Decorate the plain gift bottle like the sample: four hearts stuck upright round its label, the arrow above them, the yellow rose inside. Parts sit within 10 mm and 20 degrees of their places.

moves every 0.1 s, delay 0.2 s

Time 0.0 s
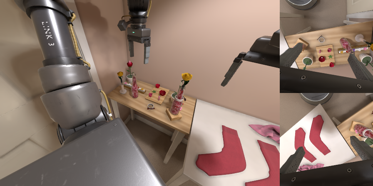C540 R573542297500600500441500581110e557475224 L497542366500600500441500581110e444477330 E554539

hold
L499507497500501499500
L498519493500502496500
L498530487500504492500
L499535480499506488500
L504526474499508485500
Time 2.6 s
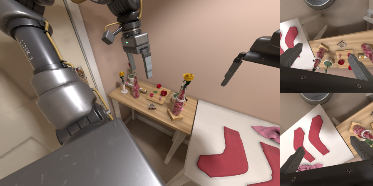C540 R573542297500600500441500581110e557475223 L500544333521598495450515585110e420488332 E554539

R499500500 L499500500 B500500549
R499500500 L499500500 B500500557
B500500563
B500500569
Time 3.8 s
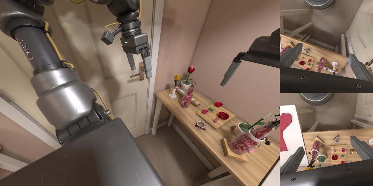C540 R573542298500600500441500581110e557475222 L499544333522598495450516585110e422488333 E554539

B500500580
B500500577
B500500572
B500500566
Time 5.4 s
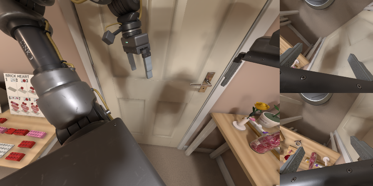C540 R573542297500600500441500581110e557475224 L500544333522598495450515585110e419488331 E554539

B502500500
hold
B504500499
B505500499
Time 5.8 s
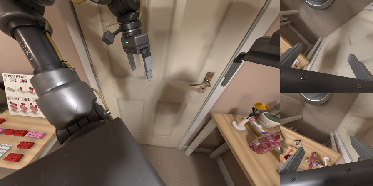C540 R573542297500600500441500581110e557475224 L500544333522597495450515585110e420488331 E554539

R501500500 B506500499
B506500500
B507500500
B508500500
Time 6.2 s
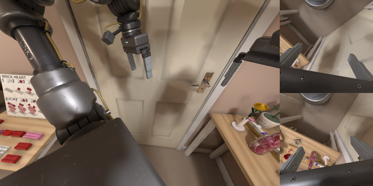C540 R573542297500600500441500581110e556475223 L500544333521598495450515585110e419488331 E554539

B509500499
B509500499
B510500499
B510500499
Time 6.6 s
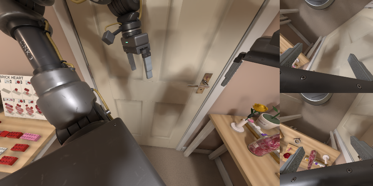C540 R573542297500600500441500581110e556475223 L500544333522598495450515585110e419488331 E554539

B510500499
B511500499
B511500499
B511500499
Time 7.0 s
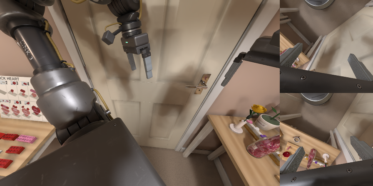C540 R573542297500600500441500581110e556475223 L500544333522598495450515585110e419488331 E554539

B511500499
B512500499
B511500499
B511500499
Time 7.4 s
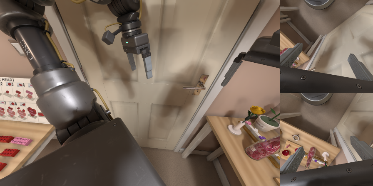C540 R573542297500600500441500581110e557475224 L500544333522598495450515585110e419488331 E554539

B511500499
B510500500
B509500500
B509500499
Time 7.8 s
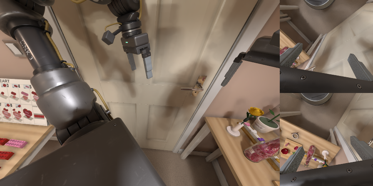C540 R573542297500600500441500581110e557475224 L500544333522598495450515585110e419488331 E554539

B509500499
B508500499
B507500500
B506500500
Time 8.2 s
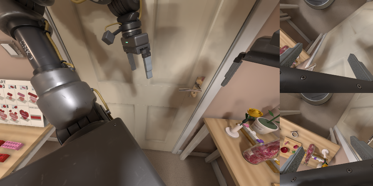C540 R573542297500600500441500581110e557475223 L500544333522598495450515585110e419488331 E554539

B506500500
B505500499
B504500499
hold
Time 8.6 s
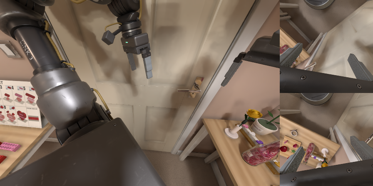C540 R573542297500600500441500581110e557475224 L500544333522598495450515585110e419488331 E554539

B502500500
hold
hold
hold
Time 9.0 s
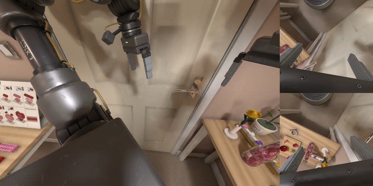C540 R573542297500600500441500581110e557475224 L500544333522598495450515585110e419488331 E554539

hold
hold
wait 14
R510506497500509500493 L500493493501504500500
R520513494501519500484 L500486486503509499500
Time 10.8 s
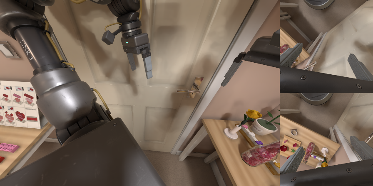C540 R573542297500600500441500581110e557475224 L500544333522598495450515585110e419488331 E554539

R530519492501530501500 L498478480509516497500
R535520492501537501478 L497475477515519497500
R538521492501542501500 L497475474518518497500e491491475
R538521493501543501492e535514502 L498478473517514498500e496491478
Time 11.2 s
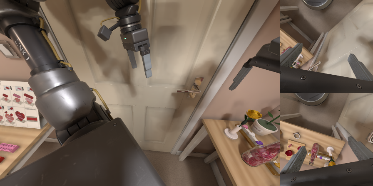C540 R581547295499600501465499594088e565476223 L499538328524597499463510592110e416486324 E554539

R539521495500542501500e536517503 L499481476514508499500e498491479
R540522496500543501491 L499485479510504500500e501490480
R541521495499542500500 L500491486505501501500e502493489
R541521495499542500500
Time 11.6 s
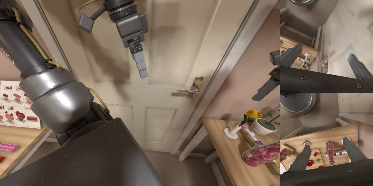C540 R594554293498600502515498599077e575480224 L499531320527595514478491597110e416483317 E554539

R541521496499541500500 L499499499500500500500
R541522497499542500500
R541522496499541500500
R540522495499541500500
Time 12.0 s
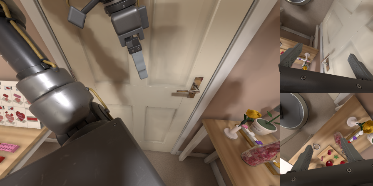C540 R610562292499600502566500575068e586488226 L498529316526595519479486597110e416481314 E554539

R540523494499542500500
R539523495499542499500
R534521496499536499500
R527517497499527499500
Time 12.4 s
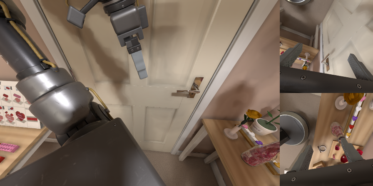C540 R625571290499600501596501529068e595497230 L498529316526595519479487597110e416481314 E554539

R516510498500516499500 L500500500
R507504498
R501500499
hold
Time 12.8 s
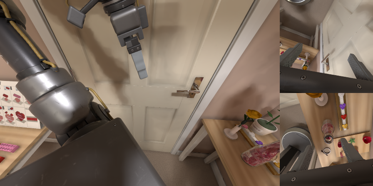C540 R636578288500600500599500489068e600506233 L498529316526595519479487597110e416481314 E554539

hold
hold
R501506500
R501514500
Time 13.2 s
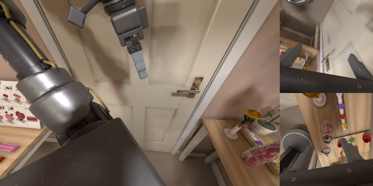C540 R636578288500600500599500489068e600506233 L498529316526595519479487597110e416481314 E554539

R502526499
R502533500
R501538499
R501537500e517523499
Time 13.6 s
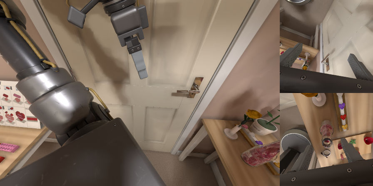C540 R637585288500600500599500489068e602508232 L498529316526595519479487597110e416481314 E554539

R500536500e516525500
R500535500e514524501
R500529499
R500521500
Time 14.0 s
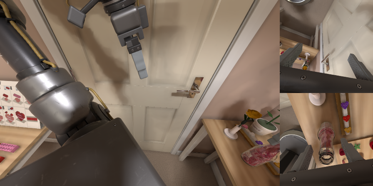C540 R637599288500600500599500489068e608516232 L498528316526595519479487597110e416481314 E554539

R500514500500500500500
R500511500
R500506500
hold
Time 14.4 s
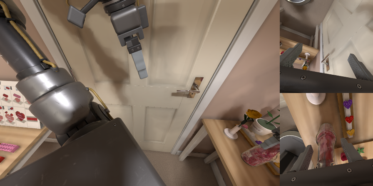C540 R637607288500600500599500489068e612522232 L498528316526595519479487597110e416481314 E554539

R500506500500500500460
R500506500500500500460
R500506500500500500460
R500506500500500500460
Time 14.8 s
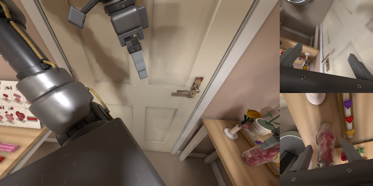C540 R637607288500600500599500489067e612522232 L498529316527595519479487597110e416481315 E554539

R500506500500500500460
R501506500500500500490
R501506500500500500490
R501506500500500500490
